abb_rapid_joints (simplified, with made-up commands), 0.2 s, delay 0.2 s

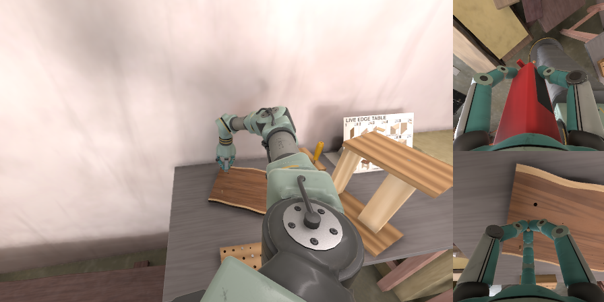R joints 84 71 -114 55 -95 77 -45, 419 -662 946, 0 1 -100, -100 -8 0, 3, tips 0 -10 146, 8 4 146, -9 5 146. L joints 143 52 -108 107 -102 131 -53, 377 286 1362, 2 1 -100, 51 -86 0, 39, tips 0 24 145, 19 -17 146, -31 -9 146. Torso joints 497. Base. Head -59 36. Camera 70 -77 1548, 41 -69 -59, -86 -51 0
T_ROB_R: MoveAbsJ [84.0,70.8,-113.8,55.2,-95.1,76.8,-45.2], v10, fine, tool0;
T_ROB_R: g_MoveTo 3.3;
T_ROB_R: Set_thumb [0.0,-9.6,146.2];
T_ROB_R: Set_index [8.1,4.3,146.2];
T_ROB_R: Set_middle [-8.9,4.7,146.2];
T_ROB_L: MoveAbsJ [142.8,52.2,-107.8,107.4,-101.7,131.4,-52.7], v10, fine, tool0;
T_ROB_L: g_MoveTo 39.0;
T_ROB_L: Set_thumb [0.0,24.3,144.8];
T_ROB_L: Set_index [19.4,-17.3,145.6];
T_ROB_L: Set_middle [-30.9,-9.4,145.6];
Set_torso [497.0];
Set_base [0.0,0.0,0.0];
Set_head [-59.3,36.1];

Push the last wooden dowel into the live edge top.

T_ROB_R: MoveAbsJ [78.7,66.9,-112.0,42.5,-89.5,76.8,-45.1], v300, fine, tool0;
T_ROB_R: g_MoveTo 0.0;
T_ROB_R: Set_thumb [0.0,-4.2,143.1];
T_ROB_R: Set_index [0.0,0.1,141.5];
T_ROB_R: Set_middle [-1.2,1.2,142.2];
T_ROB_L: MoveAbsJ [143.0,52.2,-107.8,107.3,-101.7,131.6,-52.9], v10, fine, tool0;
T_ROB_L: g_MoveTo 23.9;
T_ROB_L: Set_thumb [-1.0,-7.7,124.8];
T_ROB_L: Set_index [-18.5,5.8,114.6];
T_ROB_L: Set_middle [16.1,12.5,112.6];
Set_head [-59.2,36.1];
